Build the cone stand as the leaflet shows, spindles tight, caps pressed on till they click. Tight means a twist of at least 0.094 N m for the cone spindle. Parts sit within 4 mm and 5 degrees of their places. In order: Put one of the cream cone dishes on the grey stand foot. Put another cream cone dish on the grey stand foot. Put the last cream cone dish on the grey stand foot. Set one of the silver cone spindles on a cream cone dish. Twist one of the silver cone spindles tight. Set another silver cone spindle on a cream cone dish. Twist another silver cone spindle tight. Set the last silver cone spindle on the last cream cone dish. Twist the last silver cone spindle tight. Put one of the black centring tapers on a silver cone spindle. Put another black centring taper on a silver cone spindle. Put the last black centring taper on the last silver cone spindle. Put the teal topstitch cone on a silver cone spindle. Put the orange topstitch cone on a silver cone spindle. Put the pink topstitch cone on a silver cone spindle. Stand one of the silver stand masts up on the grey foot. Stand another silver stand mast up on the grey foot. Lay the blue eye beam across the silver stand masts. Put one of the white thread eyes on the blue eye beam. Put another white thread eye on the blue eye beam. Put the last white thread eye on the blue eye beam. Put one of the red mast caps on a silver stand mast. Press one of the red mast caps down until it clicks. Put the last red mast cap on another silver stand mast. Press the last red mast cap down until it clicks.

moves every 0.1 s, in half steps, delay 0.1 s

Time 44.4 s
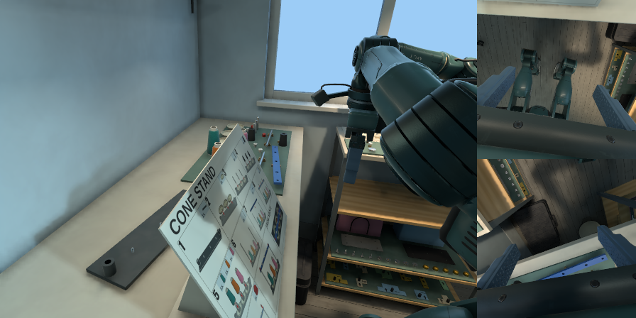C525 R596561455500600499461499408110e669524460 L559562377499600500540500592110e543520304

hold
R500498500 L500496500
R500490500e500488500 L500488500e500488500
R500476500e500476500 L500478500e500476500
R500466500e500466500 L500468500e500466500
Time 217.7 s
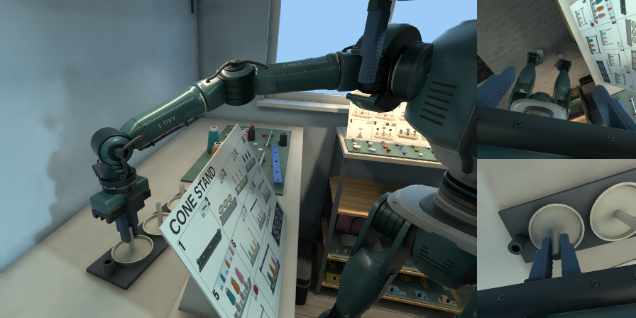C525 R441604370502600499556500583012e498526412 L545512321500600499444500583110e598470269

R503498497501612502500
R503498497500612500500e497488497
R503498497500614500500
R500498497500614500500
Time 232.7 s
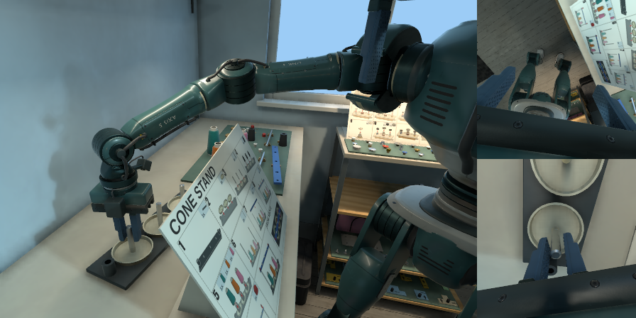C525 R441604370502600499600498503021e498526412 L545512321500600499444500583110e598470269

R500500500499394498500
R501500502500394497500
R500500500502396499500
R500500500500394500500
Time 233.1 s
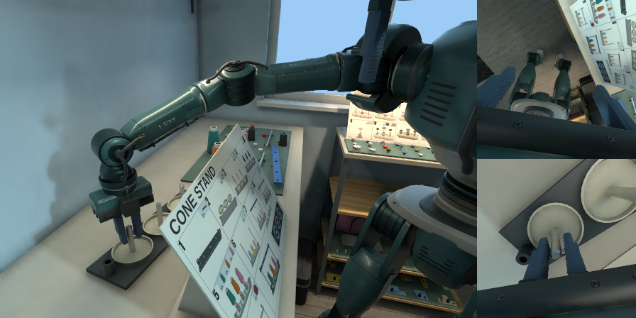C525 R441604370502600500568498573021e498527411 L545512321500600499444500583110e598470269

R500500500500394500500
R498500501500394497500
R498500501500396497500
R500500500502394499500
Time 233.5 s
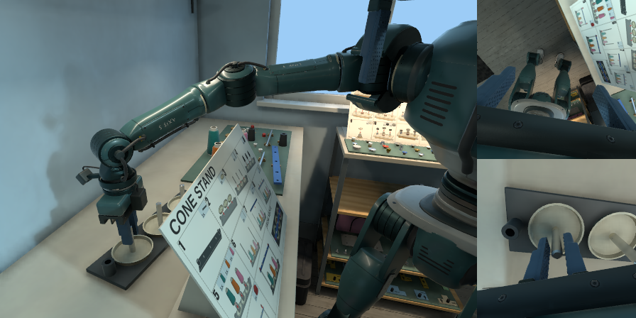C525 R441604370502600501498499600021e498527411 L545512321500600499444500583110e598470269

R500500500500392500500e498492501
R500500500499394498500
R500500500500394497500
R500502500502394499500
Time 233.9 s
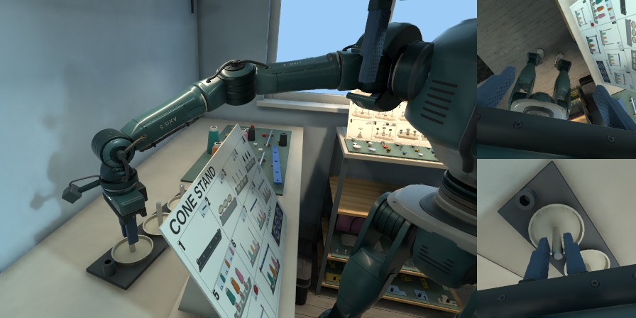C525 R441604370500600502428499569021e498526411 L545512321500600499444500583110e598469269

R499500498499394498500
R498500501500396497500
R498500501502394499500
R500500500500394500500
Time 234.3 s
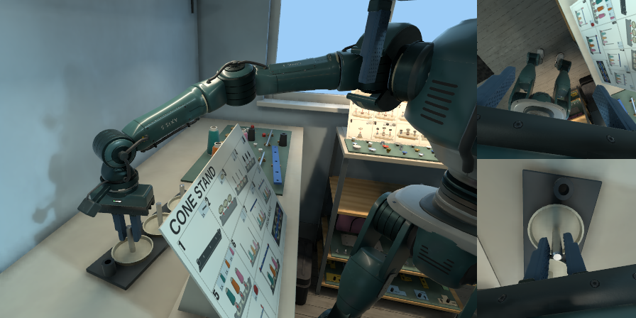C525 R441605370499600502400499498021e498527412 L545512321500600499444500583110e598469269

R500500500499394498500
R500500500500394497500
R499500498502396499500
R499500498502394499500
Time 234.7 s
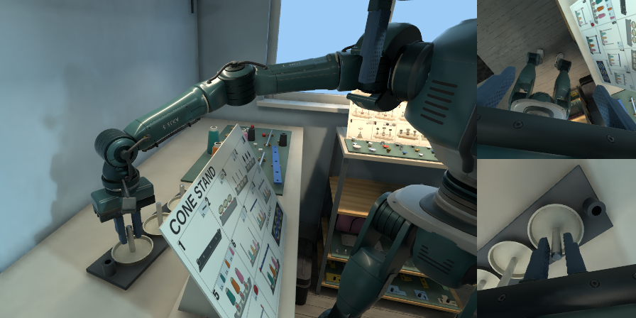C525 R441605370498600500431499428021e499527414 L545512321500600499444500583110e598469269

R502500499500394497500
R502500499500394497500
R500500500500394497500
R500500500500418500500
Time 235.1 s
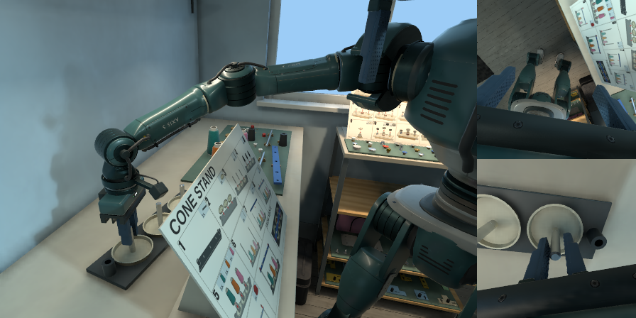C525 R441604370498600499502499400021e499528414 L545512321500600499444500583110e598469269

R502500499500460500500
hold
hold
R500500500500500500479
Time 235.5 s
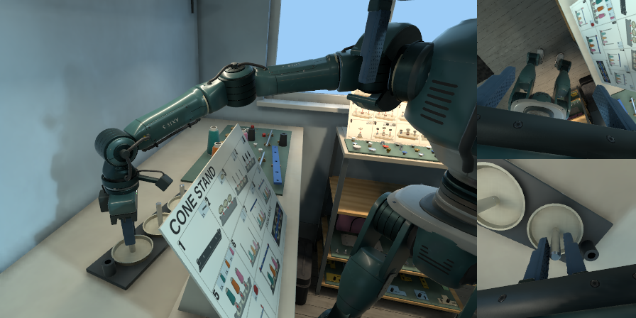C525 R441604370499600498529499404021e499528414 L545512321500600499444500583110e598469269

hold
hold
hold
hold
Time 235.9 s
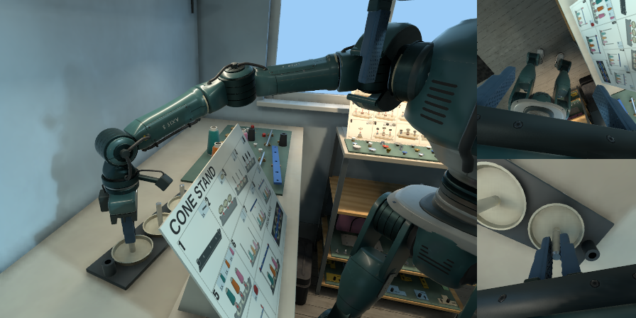C525 R441605370499600498529499404012e499528414 L545512321500600499444500583110e598469269

hold
R500500497500524500500
R500500497498566501500
R500500497498598501500
R499500498500608503500e499494498
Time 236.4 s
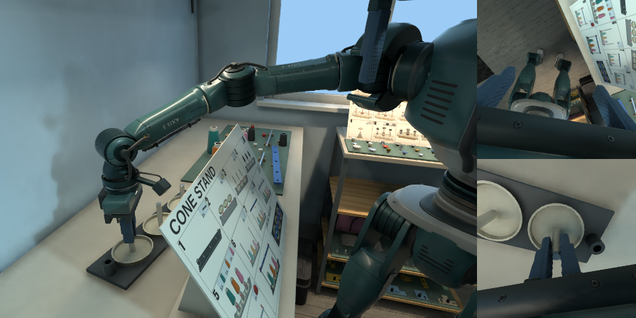C525 R441605370499600499499499400012e499528414 L545512321500600499444500583110e598469269

R499500498500610503500
R499500498500610503500
R500500500500608503500
R500500500500608503500
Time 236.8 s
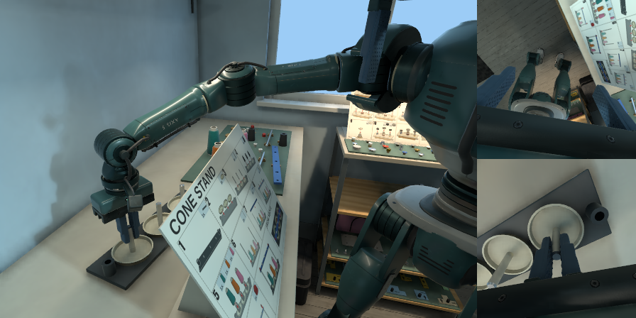C525 R441605370499600500427499432012e499528414 L545512321500600499444500583110e598470269

R500500500500610503500
R500500500500608503500e498490491
R500500500501608504500
R502498499501610504500
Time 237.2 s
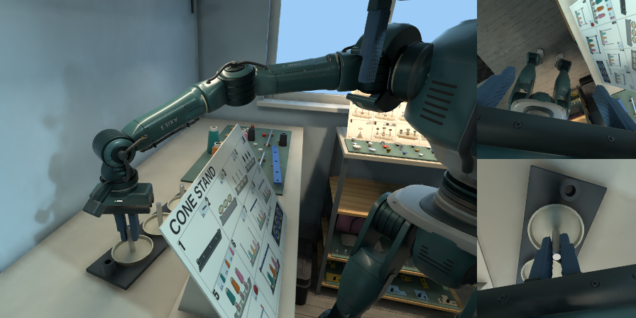C525 R441605370500600501400500505012e498527412 L545511321500600499444500583110e598470269

R502498499501608504500
R502498499501610504500
R502498499501610504500
R502498499503608503500
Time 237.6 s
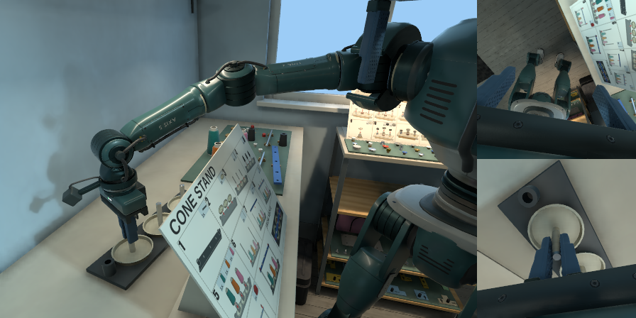C525 R441605370501600501435500576012e498527411 L544512321500600499444500583110e598469269

R502498499503608503500
R502498499503608503500
R502498499503608503500
R502498499503608503500
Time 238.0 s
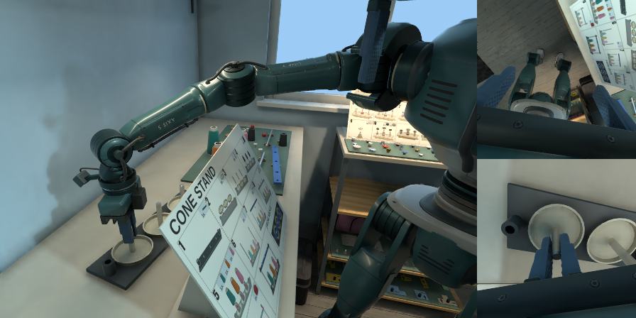C525 R441605370502600500499500600012e498527411 L544512321500600499444500583110e598469269

R502498499503610503500
R502498499503610500500
R502498499503608500500
R503498497501608502500
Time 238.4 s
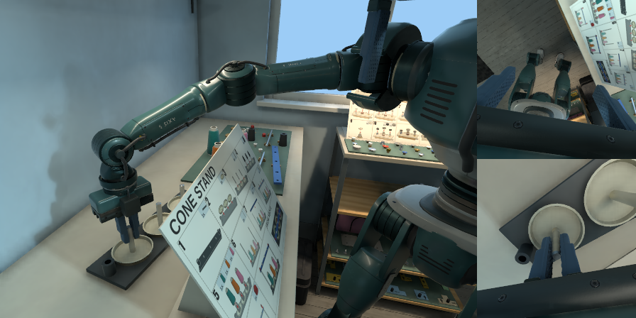C525 R441605370502600499578499562012e498527412 L545512321500600499444500583110e598469269

R502498499500608500500e497490500
R502498499500610500500
R500498500500586500500
R501498502502542499500
